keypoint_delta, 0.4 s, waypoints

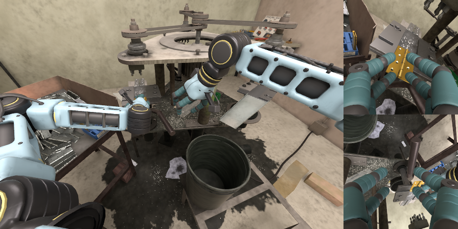R 46 276 368, -35 89 29, -89 -21 -41, 39, tips 19 -28 131, 19 28 131, -19 28 131, -19 -28 131. L -154 343 481, -27 36 89, 79 -44 42, 15, tips 19 16 131, 19 -16 131, -19 -16 131, -19 16 131. Base. Head 29 40. Camera 573, 0 65 76, 100 0 0

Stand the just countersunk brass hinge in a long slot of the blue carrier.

R500500500504501503496499499t500500500i500501500m500500500r500500500 L523517496446488488494511491t500500500i500500500m500499500r500500500 E500500
